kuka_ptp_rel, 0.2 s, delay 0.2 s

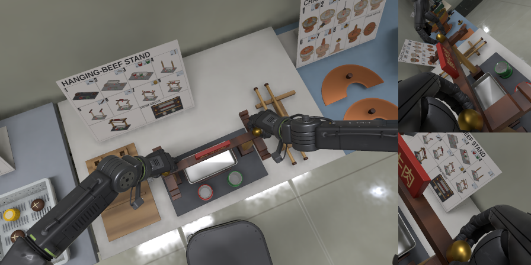R joints 112 44 -133 115 56 -34 63, 512 -137 264, -1 0 -100, 88 47 -1, 22, tips 12 22 104, 20 57 105, 5 56 105, -8 36 48, -18 35 43. L joints 98 57 -115 109 110 -40 -38, 465 161 263, 0 2 -100, -22 97 2, 22, tips 13 -21 104, 20 -56 105, 5 -55 105, -9 -35 47, -18 -35 43. Torso joints 842. Base. Camera 329 95 1047, 27 -7 -96, -25 -97 0

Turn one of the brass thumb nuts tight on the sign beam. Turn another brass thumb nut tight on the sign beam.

R: PTP_REL {A1 -1.63, A2 -4.85, A3 2.66, A4 -1.55, A5 3.89, A6 -12.86, A7 15.05}
R: GRIP(6.5)
R: SET_thumb({thumb_x 0.3, thumb_y -1.3, thumb_z 0.9})
R: SET_index({index_x -0.4, index_y 0.7, index_z 0.9})
L: PTP_REL {A1 -0.14, A2 -6.34, A3 0.25, A4 -7.33, A5 2.74, A6 -12.82, A7 -16.93}
L: GRIP(6.6)
L: SET_middle({middle_x 0.0, middle_y 1.0, middle_z -0.5})
SET_torso({t1 -1.2})
